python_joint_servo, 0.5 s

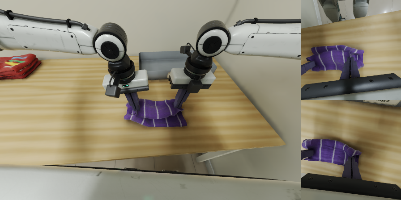R joints 104 36 -99 112 102 -80 66, 400 -99 77, -1 9 -100, 15 -98 -9, 2. L joints 107 32 -102 117 102 -76 90, 375 74 77, 1 -9 -100, -14 99 -9, 3. Torso joints 275. Base. Head 3 53. Camera 144 4 436, 60 3 -80, 5 -100 0
right.servo_j([1.809, 0.622, -1.733, 1.954, 1.780, -1.396, 1.155])
right.gripper.move(0.002)
left.servo_j([1.874, 0.561, -1.782, 2.036, 1.782, -1.325, 1.573])
left.gripper.move(0.003)
torso.move(0.275)
base.move(0.000, 0.000, 0.000)
head.move(0.052, 0.921)

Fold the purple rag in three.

right.servo_j([1.774, 0.613, -1.765, 1.967, 1.725, -1.375, 1.179])
right.gripper.move(0.000)
left.servo_j([1.838, 0.543, -1.818, 2.043, 1.727, -1.308, 1.598])
left.gripper.move(0.000)
head.move(0.053, 0.919)
